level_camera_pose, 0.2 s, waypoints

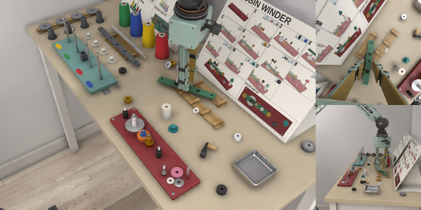R 85 729 840, 0 100 0, -46 0 -89, 37. Camera 1602, -1 71 70, 100 1 0
R521682460500600500454500411037

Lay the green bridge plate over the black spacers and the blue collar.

R521686460501600500454501411037
